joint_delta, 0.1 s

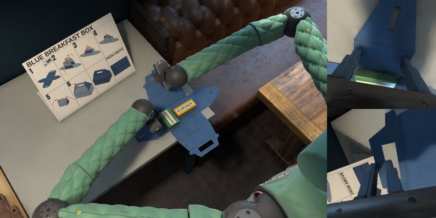R joints 91 19 -102 105 43 -75 1, 814 112 103, 68 6 -73, -72 -7 -69, 16. L joints 87 60 -103 123 85 -63 -23, 628 224 16, 2 -26 -97, 100 9 0, 70. Torso joints 590. Camera 31 549 1387, 42 -26 -87, -50 -86 1

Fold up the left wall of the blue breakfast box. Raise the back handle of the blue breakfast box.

R510505481550402470563497 L497499497499494503505500
